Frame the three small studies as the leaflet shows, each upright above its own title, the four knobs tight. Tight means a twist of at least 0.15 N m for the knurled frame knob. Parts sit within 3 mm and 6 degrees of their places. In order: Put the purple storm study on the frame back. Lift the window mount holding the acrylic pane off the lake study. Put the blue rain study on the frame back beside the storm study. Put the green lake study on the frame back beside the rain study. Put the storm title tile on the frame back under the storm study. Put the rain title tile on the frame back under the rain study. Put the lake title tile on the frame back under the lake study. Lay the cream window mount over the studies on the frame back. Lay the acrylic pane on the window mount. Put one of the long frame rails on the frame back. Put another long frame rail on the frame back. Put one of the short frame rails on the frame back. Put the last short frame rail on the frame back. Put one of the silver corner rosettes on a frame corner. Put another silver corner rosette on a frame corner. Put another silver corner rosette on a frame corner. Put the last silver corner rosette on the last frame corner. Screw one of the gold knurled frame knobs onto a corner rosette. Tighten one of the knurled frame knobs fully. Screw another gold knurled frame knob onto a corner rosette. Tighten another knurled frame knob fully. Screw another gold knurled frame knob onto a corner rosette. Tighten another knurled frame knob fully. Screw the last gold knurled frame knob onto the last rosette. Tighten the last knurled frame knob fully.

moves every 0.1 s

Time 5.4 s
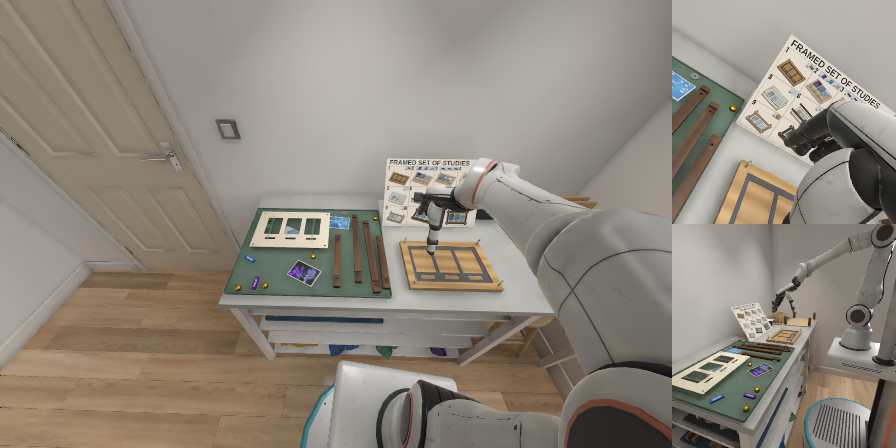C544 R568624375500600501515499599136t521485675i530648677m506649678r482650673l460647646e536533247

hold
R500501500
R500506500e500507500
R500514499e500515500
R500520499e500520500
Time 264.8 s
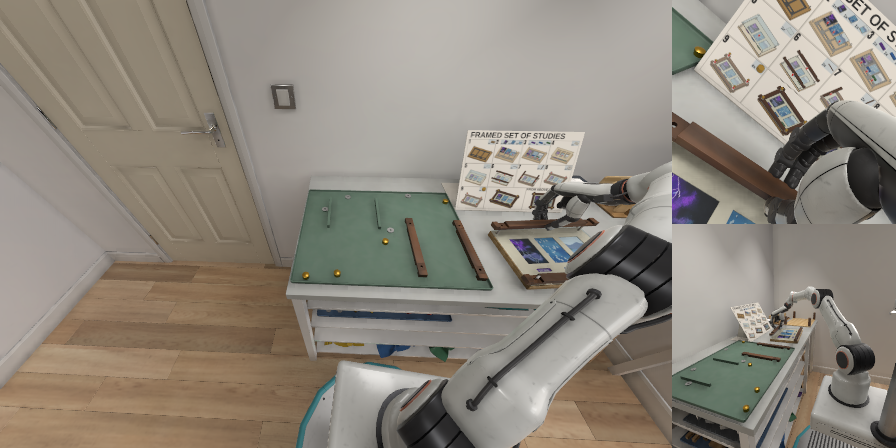C544 R676632390501600503494497600019t521548676i534588678m508588677r485561580l469559572e598566298

R498501499
R499501496
R499502499
R499500503
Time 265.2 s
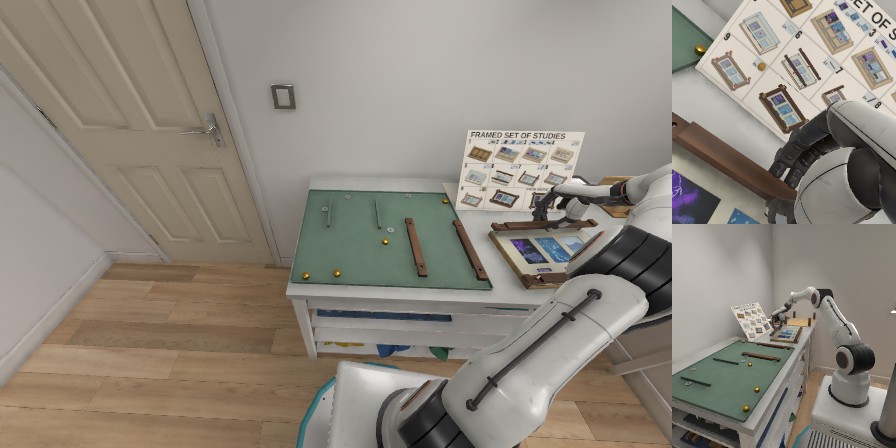C544 R676633390500600503494497600019t521548676i534588678m508588677r485561580l469559572e597566297

R500499501
R500499496
R499499497
R498499500
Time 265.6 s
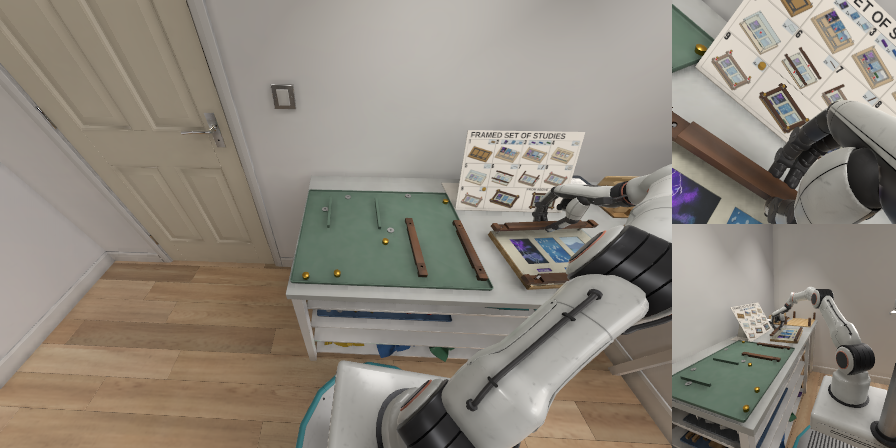C544 R676633389500600503494497600019t521548676i534588678m508588677r485561580l469559572e598566297

hold
hold
hold
R499502500
R498505500
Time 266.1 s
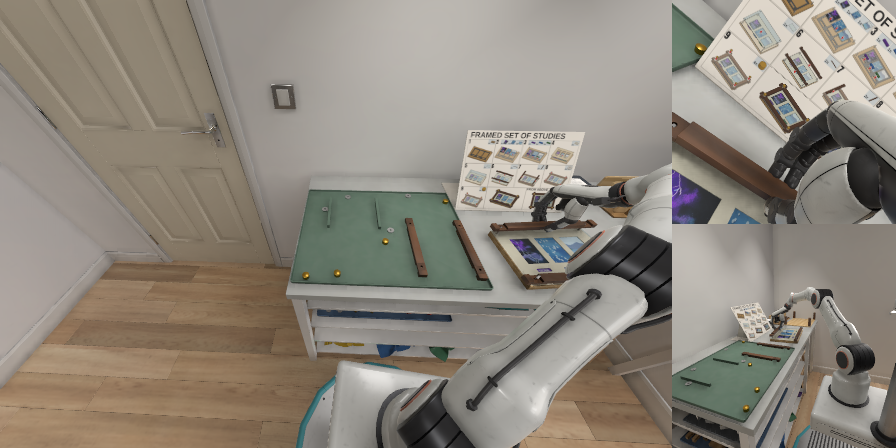C544 R676633390501600503494497600019t521548676i534588678m508588677r485561580l469559572e598566298

R497505502
R497500503
R498499499
R499500496
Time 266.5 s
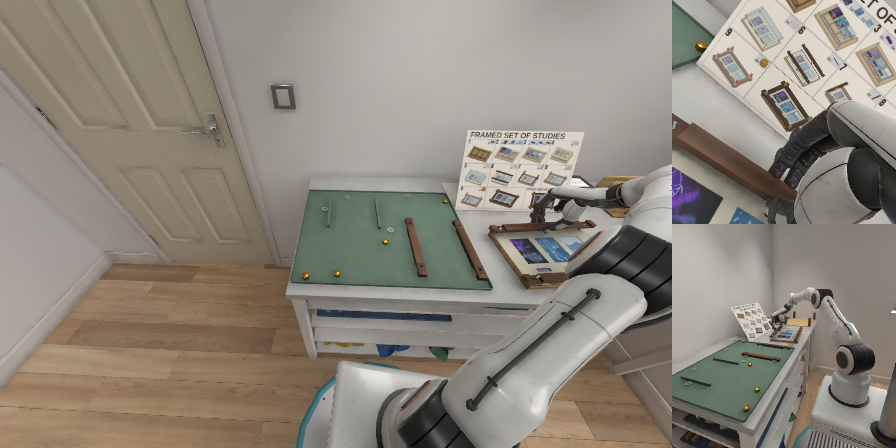C544 R676635390501600503494497600019t521547676i534588678m508588677r485561580l469559572e597566298

R499500499
R499500503
R500499500
R500499496
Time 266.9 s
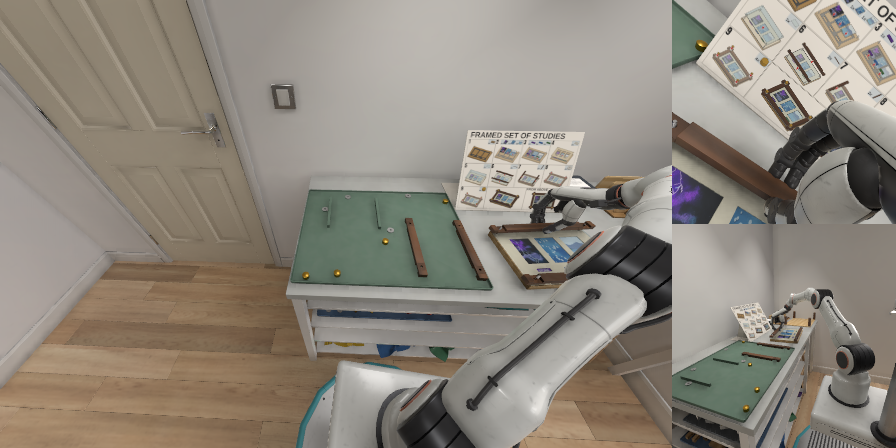C544 R676636390500600503494497600019t521547676i534588677m508588677r485561580l469559572e598566298

R499500497
R498499500
R498499501
hold
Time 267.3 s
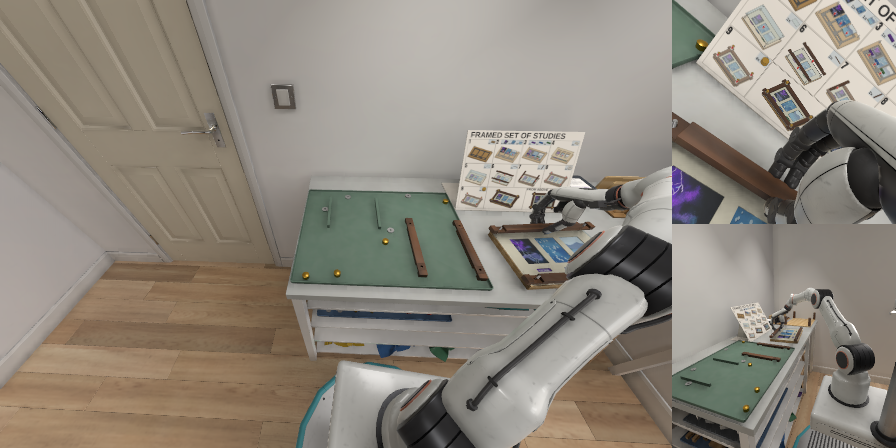C544 R676636390500600503494497600019t521547676i534588678m508588677r485561580l469559572e598566298

Rt503536486i497480493
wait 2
R498501499
R498504499
R499505500
R499505500t502528490i497485495m500487495
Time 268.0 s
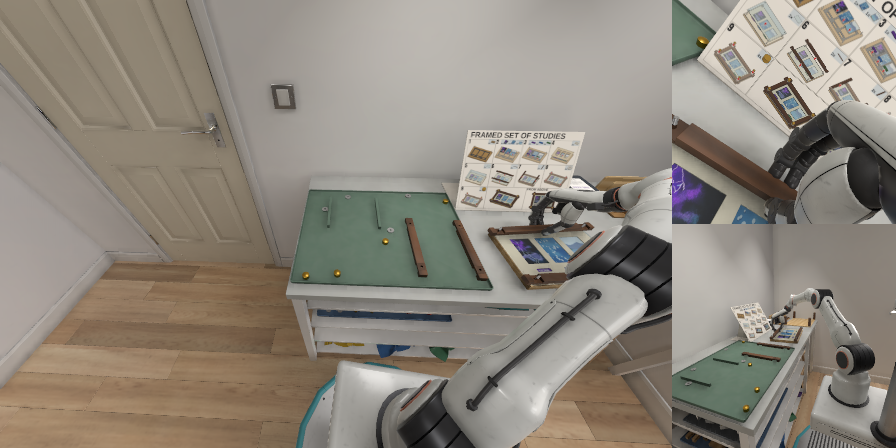C544 R676638390501600503494497600019t521547676i534588678m508588677r485561580l469559572e598566298

Rt501510497i499495498m500496498
Rt500499500i500501500m500501500
Rt500499500i501501500
Rt500498500i500502500m500502500
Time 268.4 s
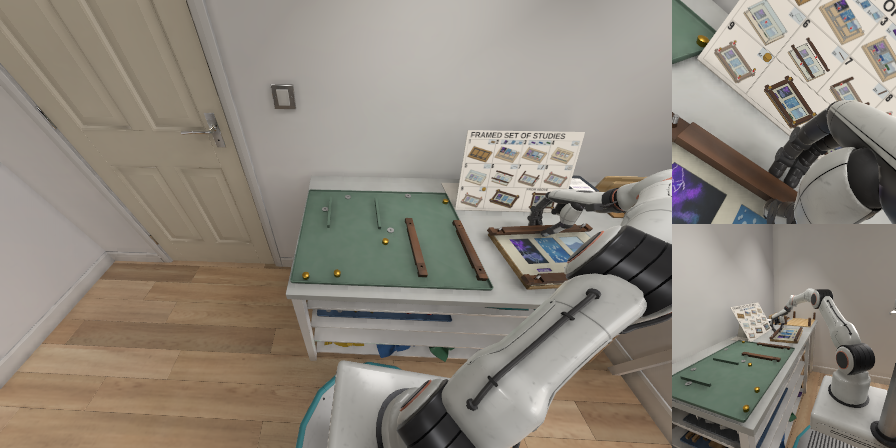C544 R676638390501600503494497600023t521545676i534590678m508590677r485561580l469559572e598567298

Rt500498500i500502500m500502500
Rt500494500i500505500m500505500r500499502l500499502
Rt500492500r500498506l501497504
Rt501492501m500502501r500498505l501498507
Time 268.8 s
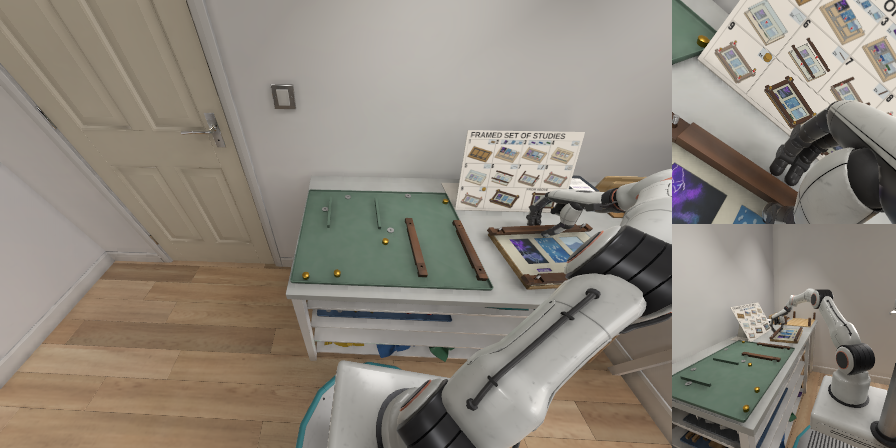C544 R676638390501600503494497600033t521540676i534595678m508594677r486559584l469557576e598567298

Rt501493501r500498509l501499504
Rl500500502
Rr500499506l500500502
Rm500501500
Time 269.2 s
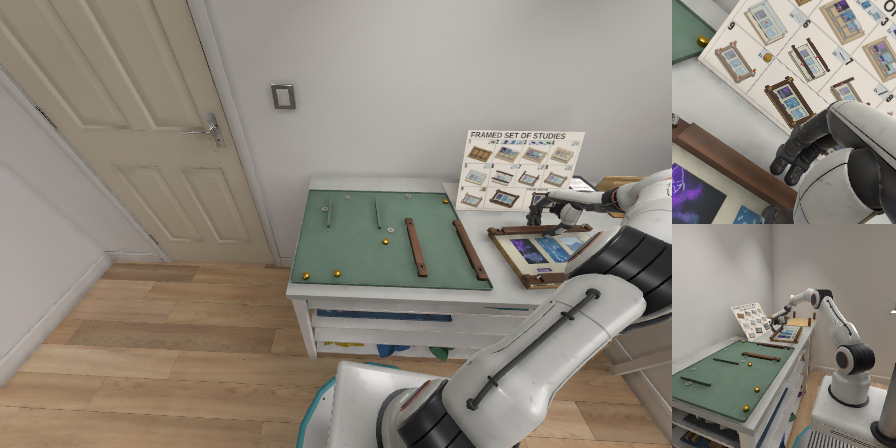C544 R676638390501600503494497600036t521537676i534595678m508594678r486557592l469556580e598567298

Rr500500502l501500502
Rt500498501l501500502
Rr500500501l501500502
R499497498l500500502
R499492498l500500502
R499482499t500501500
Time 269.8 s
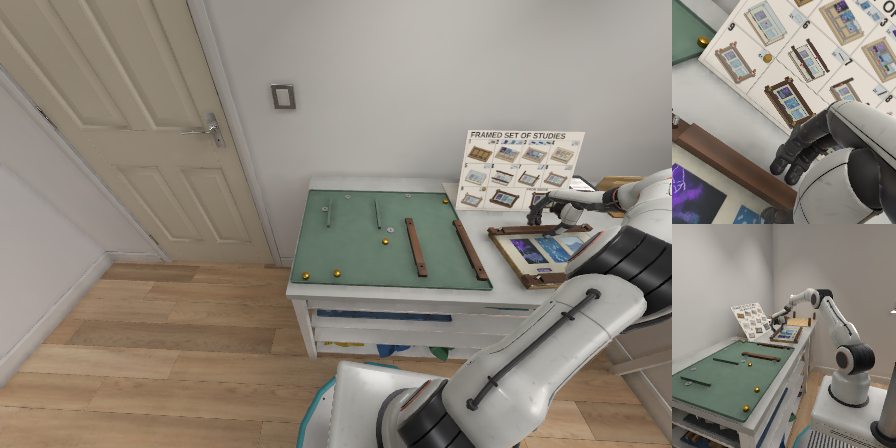C544 R676637390500600503494497600038t521535677i534595678m509595678r486557594l469556583e598566298

R496474499501502500500t500500499i499502500m500502500l501499501
R485472498500506500500l501499501
R474474498500510500500
R464482497500515499500
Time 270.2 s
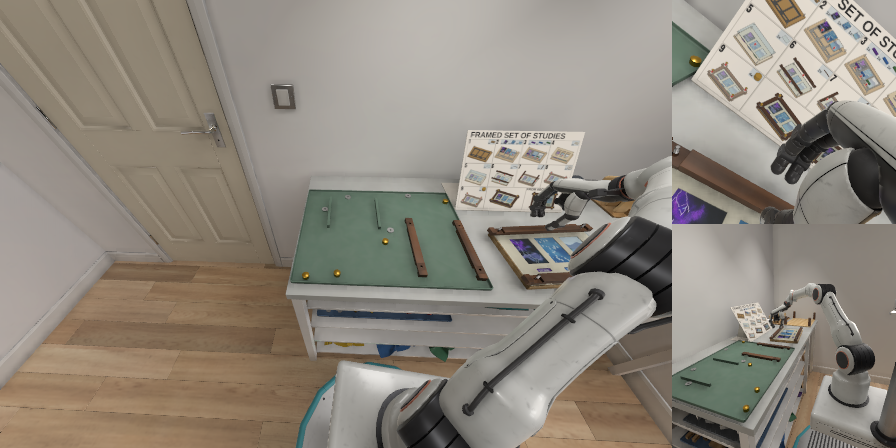C544 R670627389500600503503497600040t521535676i533597678m509597678r486557594l470555585e591558295

R458491495499518499500
R453495495499519500500
R452497496499519500500
R452497496499520499500
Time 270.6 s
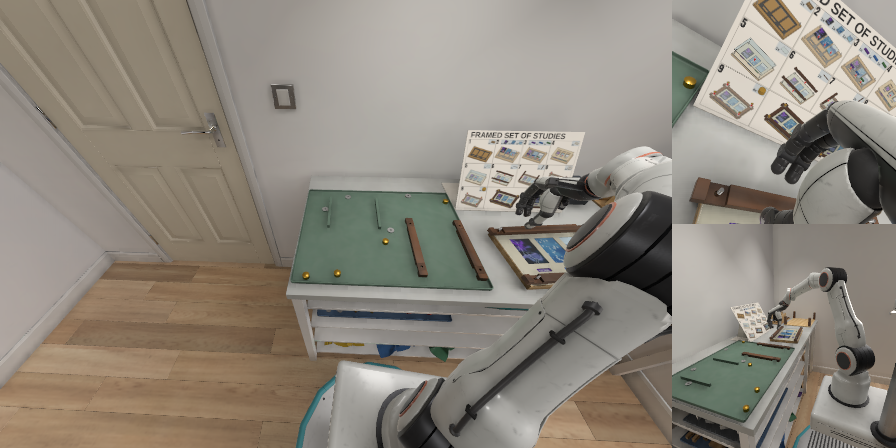C544 R652625388501600502531497595040t521535676i533597678m509597678r486557594l470555585e571542286

R454498496499519499500
R458498496500517500500
R461499496499515500500
R462498497498515500500
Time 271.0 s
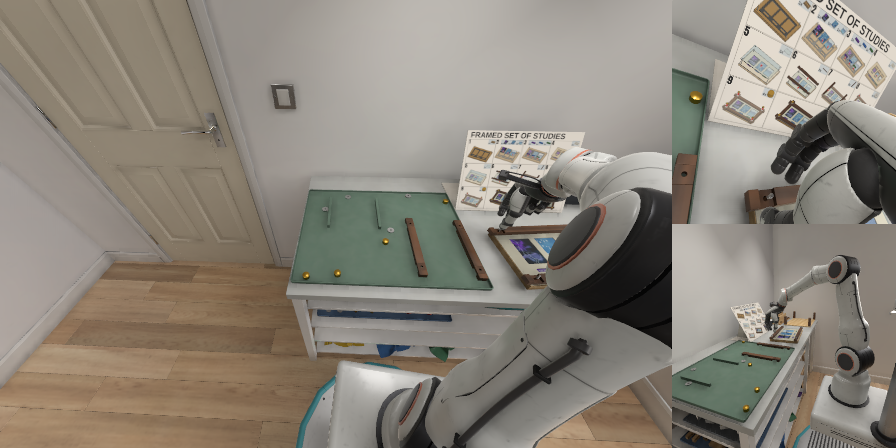C544 R633625386501600502555497583040t521535676i533597678m509597678r486557594l470555585e556535277

R462498497499516500500
R462499497499516500500
R461499497499516501500
R458499497498517501500
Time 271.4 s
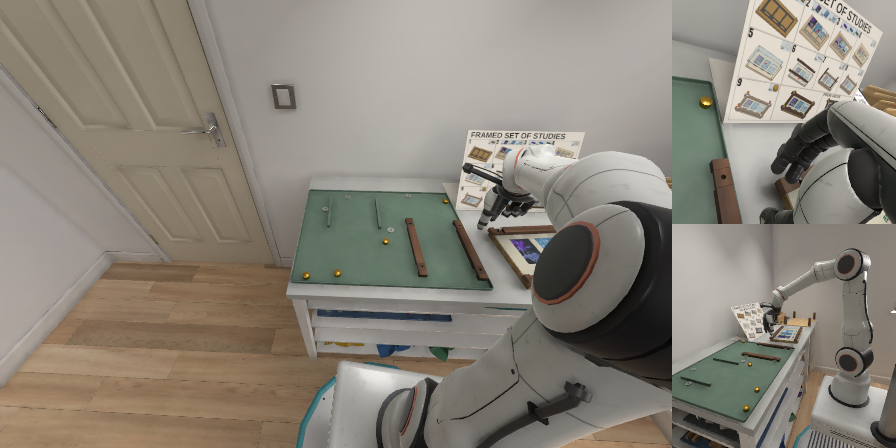C544 R617625385501600502574498567040t521535676i533597678m509597678r486557594l470555585e547533271

R453499496498520501500
R450499496499522500500
R444499495499524500500
R439500494498526501500
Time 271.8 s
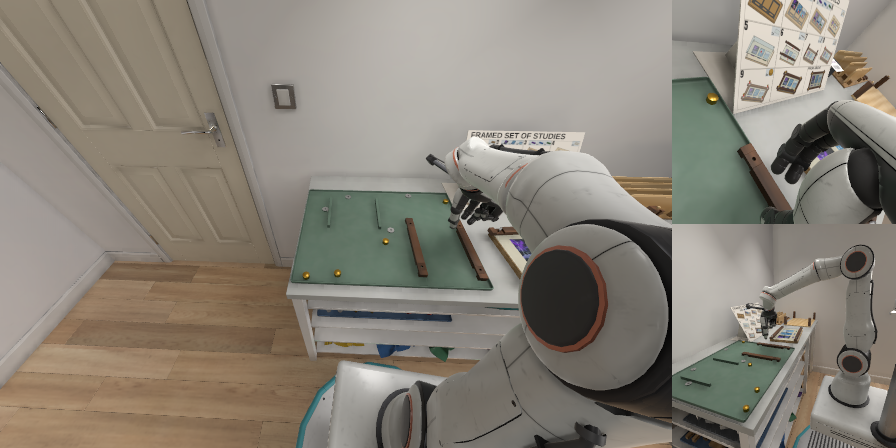C544 R595625383502600502592498540040t521535676i533597678m509597678r486557594l470555585e542533268

R437501495498527501500
R440502495498526501500
R451506496498521502500
R464510497498515503500
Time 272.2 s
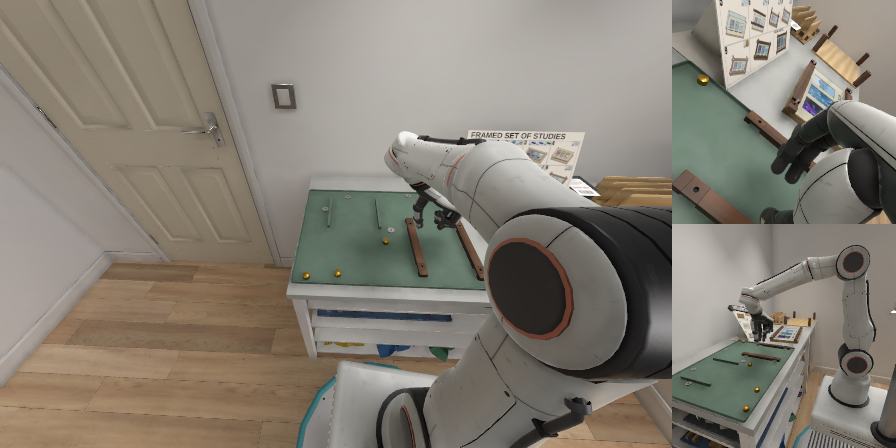C544 R571626381502600502600498504040t521535676i533597678m509597678r486557594l470555585e540533275

R480511498498509502500
R492509499498504502500
R498505499
hold
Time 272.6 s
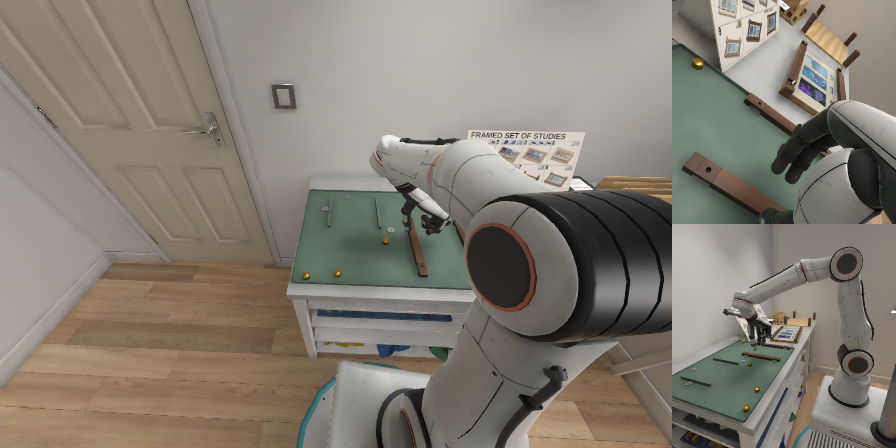C544 R565630380501600500600499495040t521535676i533597678m509597678r486557594l470555585e539534279

hold
hold
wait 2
R501500499
R502500499
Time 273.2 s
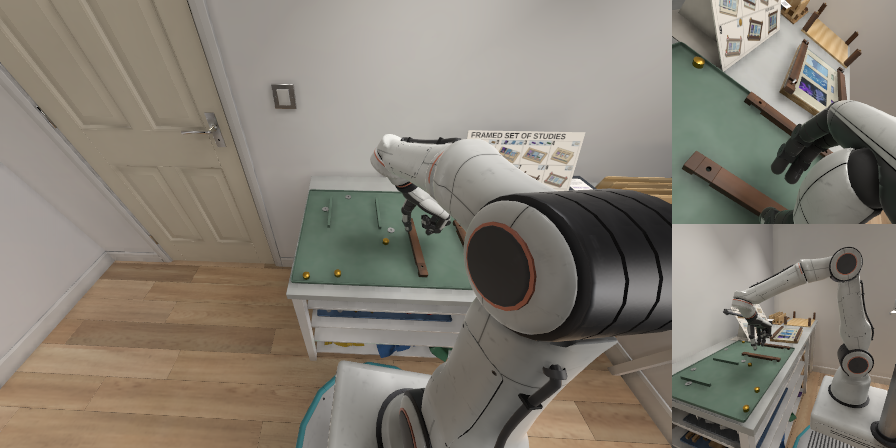C544 R565629380500600500600500495040t521535676i533597678m509597678r486557594l470555585e539534279

hold
hold
R500500499
R500505498
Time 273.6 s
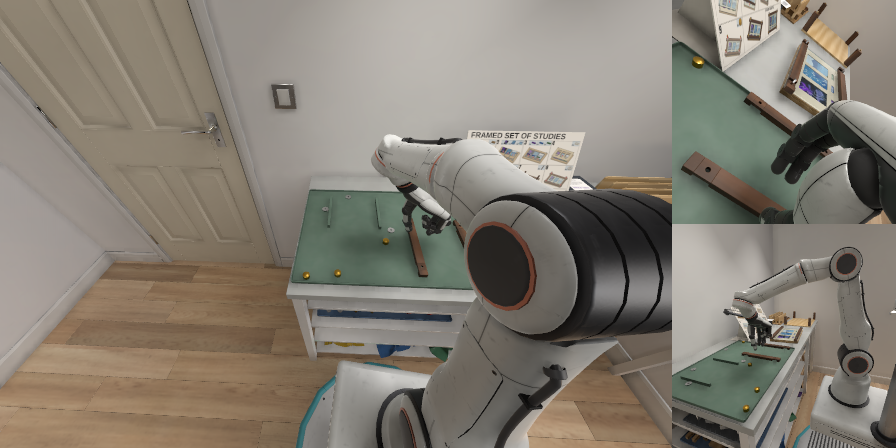C544 R565630380500600500600500495040t521535676i533597678m509597678r486557594l470555585e539534279

R501512496
R501520494
R502525494
R502524495
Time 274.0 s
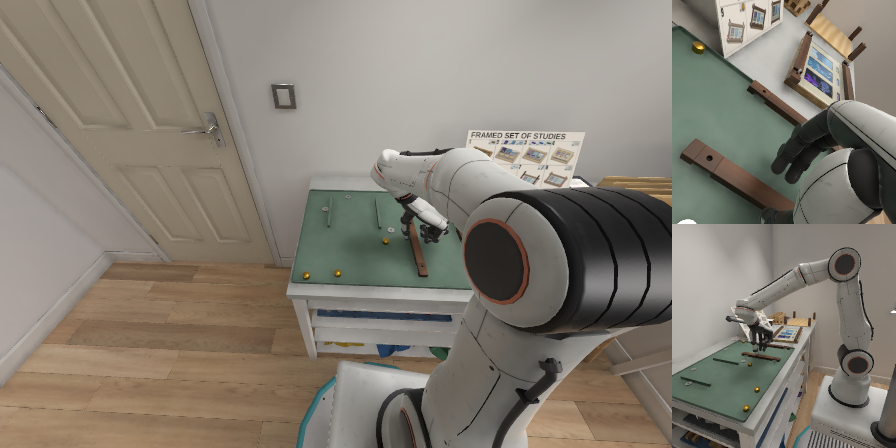C544 R566638379500600500600500495040t521535676i533597678m509597678r486557594l470555585e539535281

R501519497
R500513498
R500508499
hold
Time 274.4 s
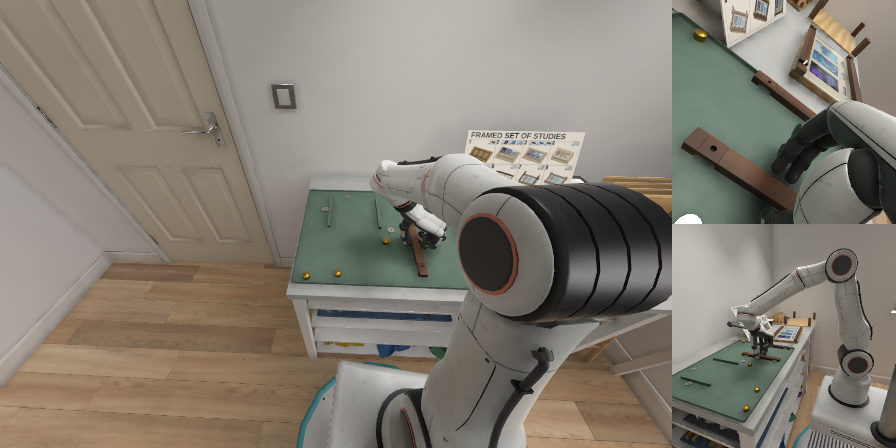C544 R566645378500600500600500495040t521535676i533597678m509597678r486557594l470555585e539535283

hold
Rt500502501i500498501m500497500
Rt500507501i500493501m500491500
Rt500511500i500488500m500488500
Ri500495500m500493500
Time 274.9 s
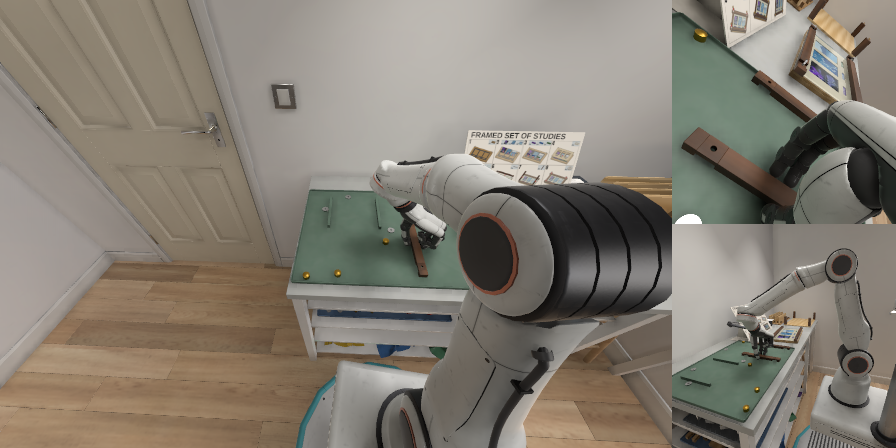C544 R566645378500600500600500495026t521542677i533590679m509589678r486557594l470555585e539535283

R500500499t501510497i500494498m500496498r500501498l500500499
Rt502524492i499489496m500490495r500500496l501501497
Rt504536486i497481493m499483492r500500496l501501496
Rt504537485i497481493m499482491r500500496l501501496
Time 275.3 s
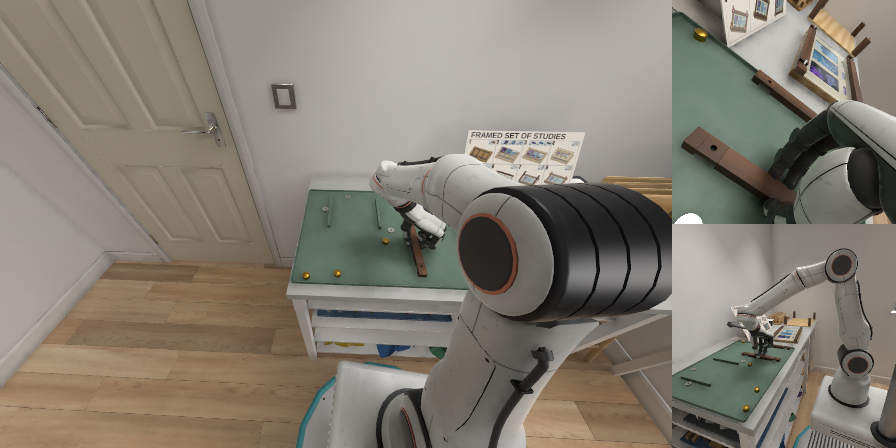C544 R566645378500600500600500495020t522546676i534588678m509587678r486557590l470556582e539535283

Rt504537485i497480493m499481491r500500496l501501496
R501496500r500501496
R501491500r500501496l500501497
R501482499r500501496l500501497
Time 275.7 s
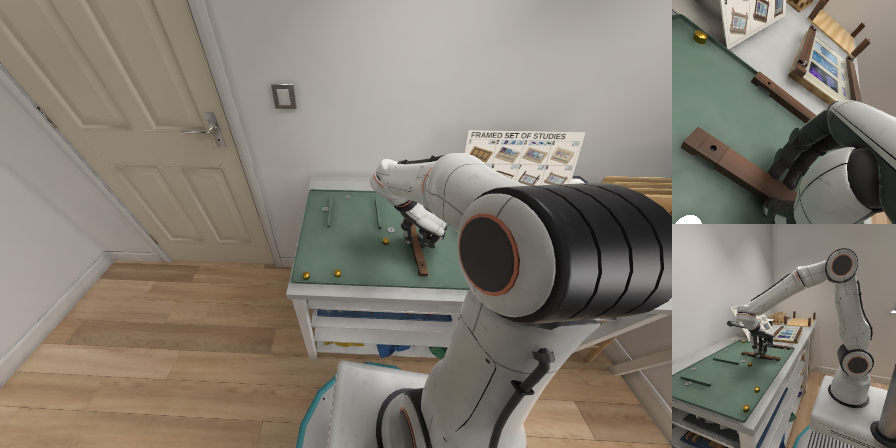C544 R566644378500600500600500495019t522546676i534587678m509587677r486557586l470557578e539535282

R500474499
R500467499r500501496l500501497
R500464499
R500470499
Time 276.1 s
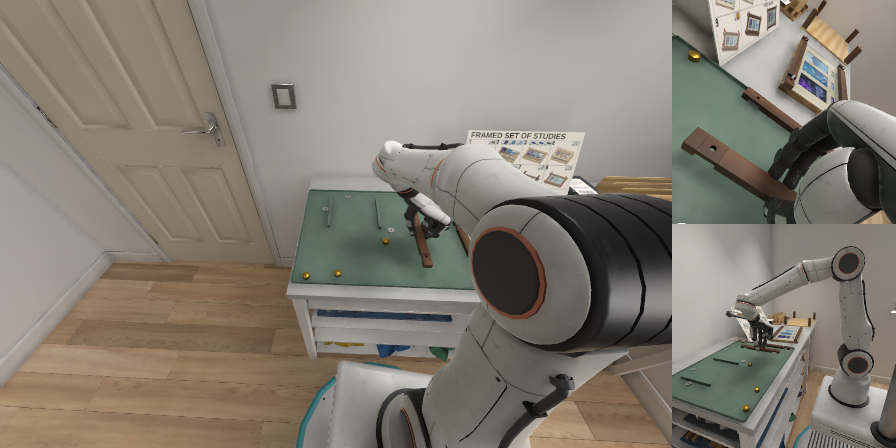C544 R566632378500600500600500495019t522546676i534587678m509587677r486558582l469559574e539534277

R500480500r499502498l500501499
R501491500
hold
hold
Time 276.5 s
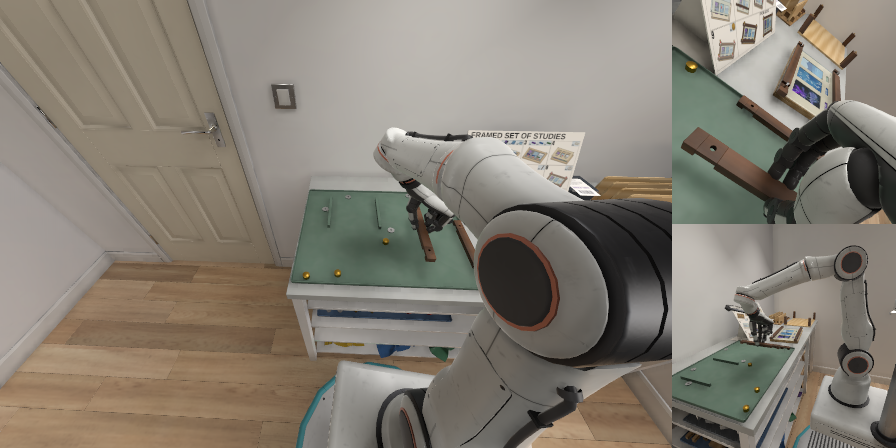C544 R566625378500600500600500495019t522546676i534587678m509587677r486560579l469560573e539534276

hold
R508499498
R518499496
R533499493500499500500
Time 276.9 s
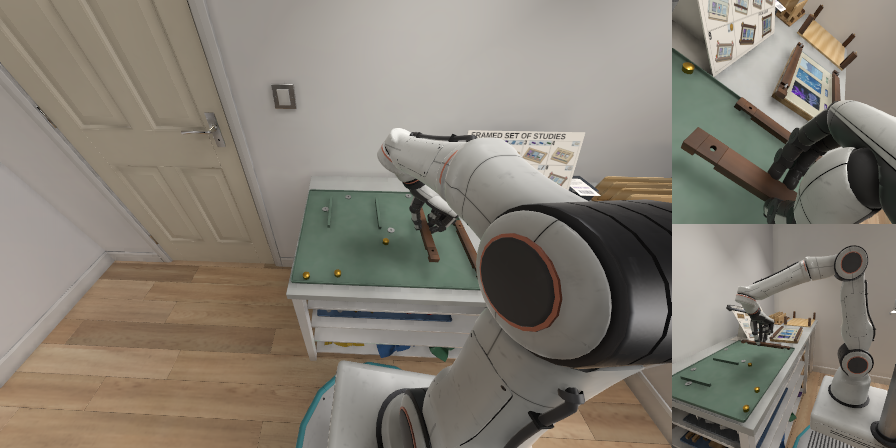C544 R569625377500600500600500495019t522546676i534587678m509587677r486560579l469560573e540534275

R547499491500498500500
R557499489501498500500
R563498488501497499500
R565498488
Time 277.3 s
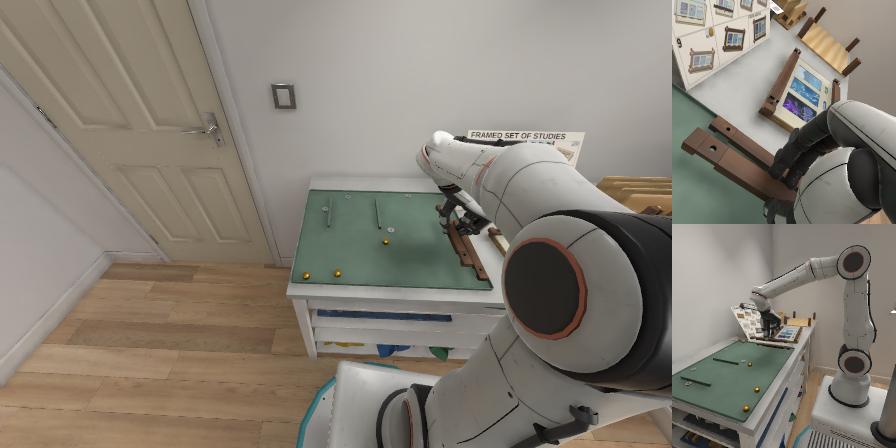C544 R592625373499600500600501499019t522546676i534587678m509587677r486560579l469560573e542533271

R565499488500498498500
R564499488500497498500
R563499488501497498500
R561500488501498498500
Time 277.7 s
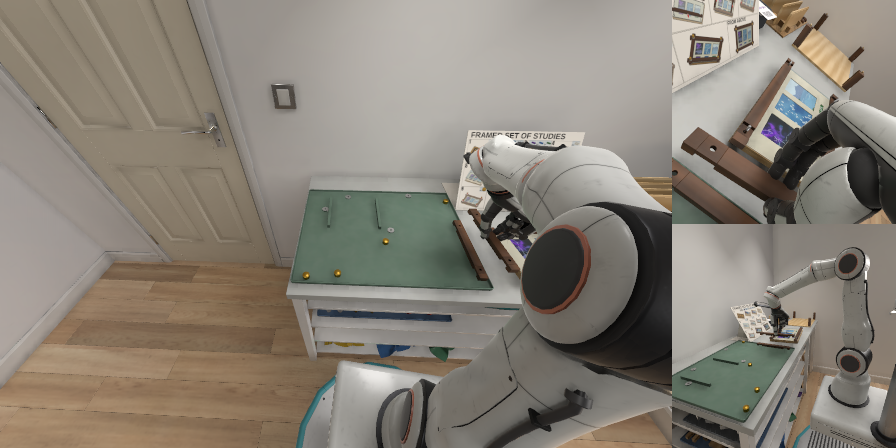C544 R620625368499600500600501504019t522546676i534587678m509587677r486560579l469560573e546533272

R557502489501498498500
R546506491
R531510494
R516510497500500498500
